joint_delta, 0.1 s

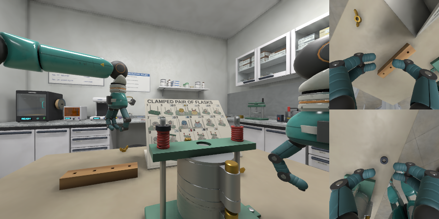R joints 104 62 -86 110 -84 77 14, 457 -153 64, 0 0 -100, -58 -81 -1, 35, tips 0 -26 129, 12 26 130, -12 26 130. L joints 93 78 -68 89 -82 92 -73, 524 354 129, 0 0 -100, -27 -96 0, 32, tips 0 25 129, 12 -24 130, -12 -24 130. Torso joints 449. Base. Head 21 0. Camera 190 33 214, 93 36 0, 36 -93 0

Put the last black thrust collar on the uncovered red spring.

R492492496498490493505501t500500500i500500500m500500500 L495497498482495496477500t500500500i500499500m500499500 B500500500
